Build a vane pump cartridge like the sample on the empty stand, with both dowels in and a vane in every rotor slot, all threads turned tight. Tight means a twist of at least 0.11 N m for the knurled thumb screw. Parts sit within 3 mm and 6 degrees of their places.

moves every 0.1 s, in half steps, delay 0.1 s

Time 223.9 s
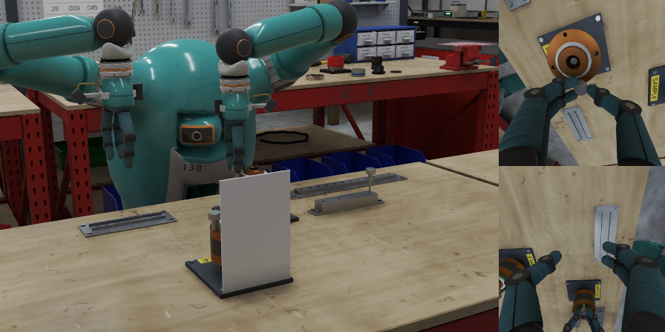C515 R441572554500600500455500589061t500460646i512538647m488538647e371527577 L493584579500600500490500400011t500515645i512487646m488487646e550518627

L498500502500616500500
L498500502500614500500
L500500502500614500500e508516498
L500500502500614500500
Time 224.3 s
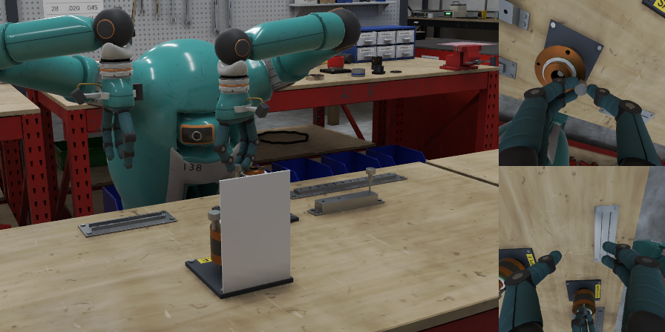C515 R441572554500600500455500589061t500460646i512538647m488538647e371527577 L493583579500600500419500442011t500515645i512487646m488487646e551522626

L500500502500612500500
L500500502500614500500
L500500502500616500500
L502500502500614500500
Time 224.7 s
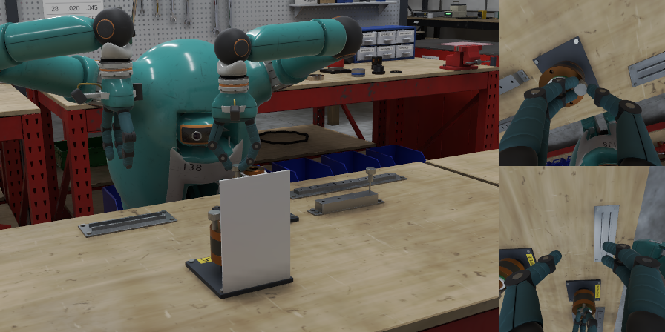C515 R441572554500600500455500589061t500460646i512538647m488538647e371527577 L493583579500600500402500522011t500515645i512487646m488487646e553527625

L502500502502614500500e504514498
L502500502502614500500
L502500502500612500500
L502500502500614500500
